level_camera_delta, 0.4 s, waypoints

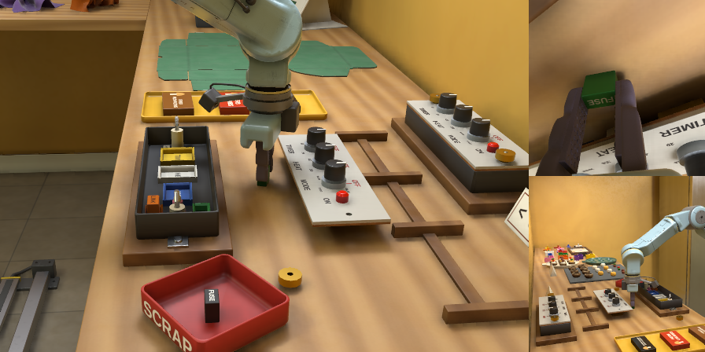R 13 373 845, 1 100 0, 20 0 98, 23. Camera 398, 1 42 91, 100 -3 0

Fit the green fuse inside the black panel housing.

R486448479500489500494
